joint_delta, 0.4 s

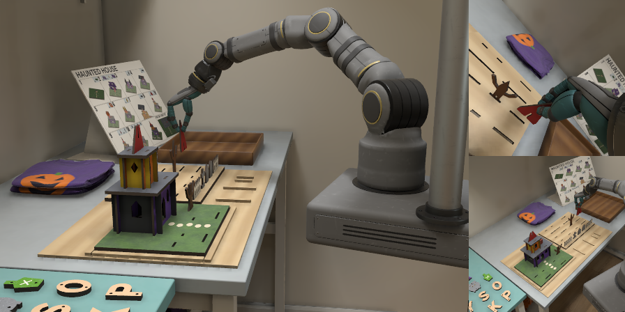R joints 43 53 40 64 -11 41 -35, 638 -148 127, 0 0 -100, 96 29 0, 0, tips 13 32 104, 18 44 106, 3 45 105. Torso joints 519. Base. Camera -150 1154 415, 42 -87 -23, -90 -43 -1

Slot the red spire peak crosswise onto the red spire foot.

R497428533463527610492501t500507498i499496499m500497499 B500500500
